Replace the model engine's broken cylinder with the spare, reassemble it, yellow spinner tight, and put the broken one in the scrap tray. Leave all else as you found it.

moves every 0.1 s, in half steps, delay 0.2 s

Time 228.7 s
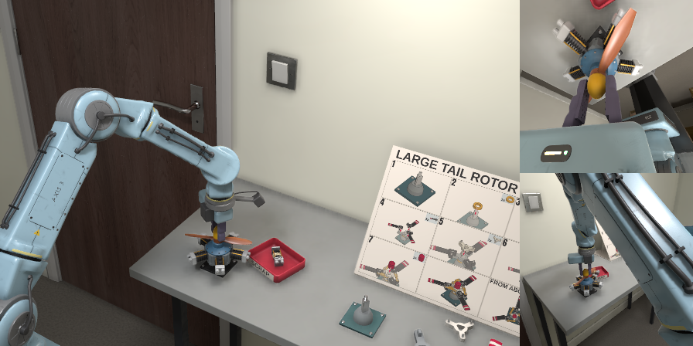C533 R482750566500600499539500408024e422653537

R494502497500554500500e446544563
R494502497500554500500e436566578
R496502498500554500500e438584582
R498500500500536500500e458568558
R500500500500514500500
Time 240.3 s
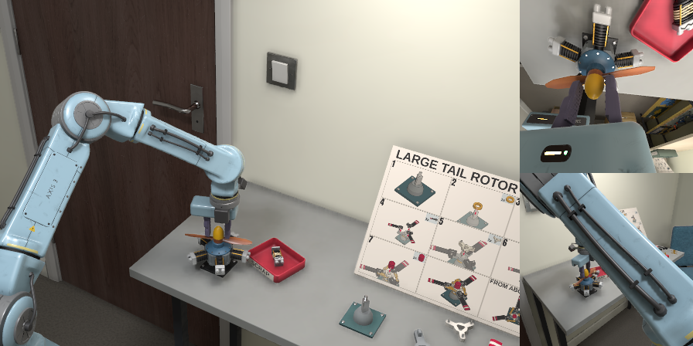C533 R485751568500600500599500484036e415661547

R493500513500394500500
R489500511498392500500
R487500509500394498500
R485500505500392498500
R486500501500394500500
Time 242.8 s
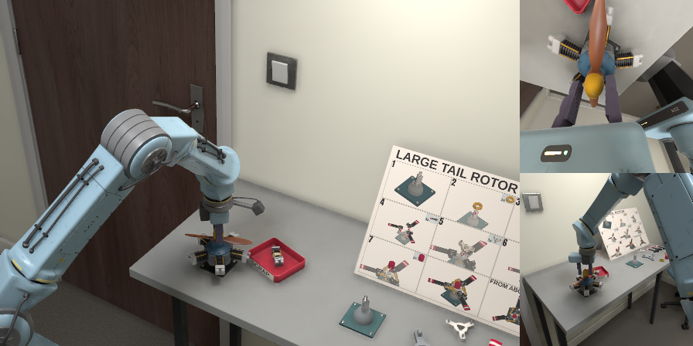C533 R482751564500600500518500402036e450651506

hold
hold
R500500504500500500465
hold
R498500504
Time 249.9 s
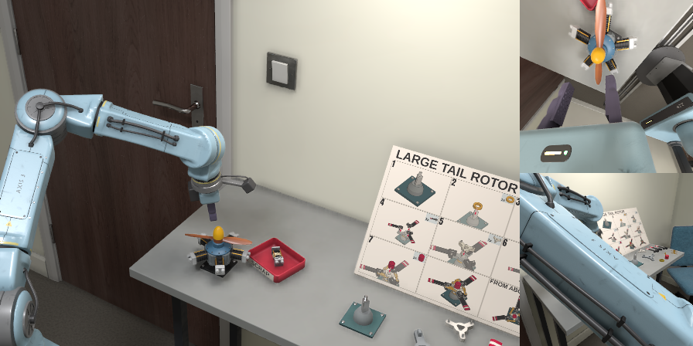C533 R478732563513598512522509403051e393666556

R489478489503430464500
R491480491499436464500e486434436
R493484491499446470500e494444441
R495488493498462478500e498464458
R496494498499478486500
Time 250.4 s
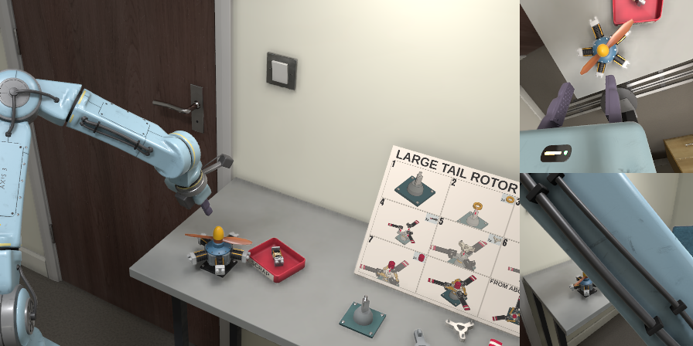C533 R475726560530591530578495437051e386647540

hold
hold
hold
hold
hold
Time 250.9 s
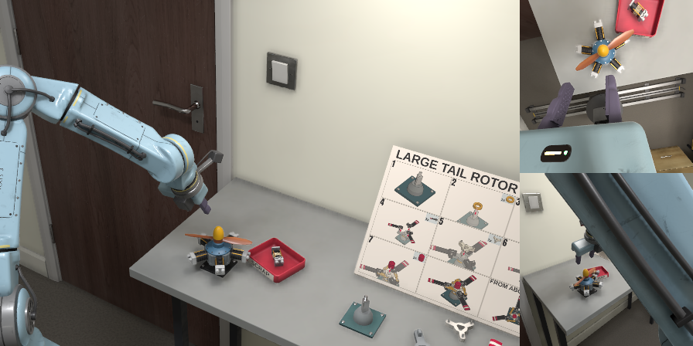C533 R475725560533588534585488449051e386642534

hold
hold
hold
hold
hold
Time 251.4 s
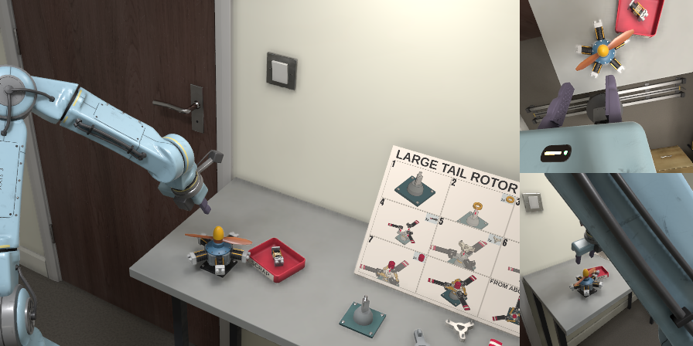C533 R475725560533588534585488448051e386642534

hold
hold
hold
hold
hold
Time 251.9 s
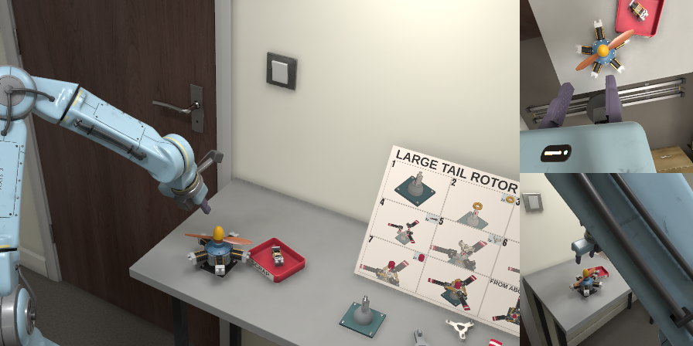C533 R475725560533588534585488448051e386642534

done
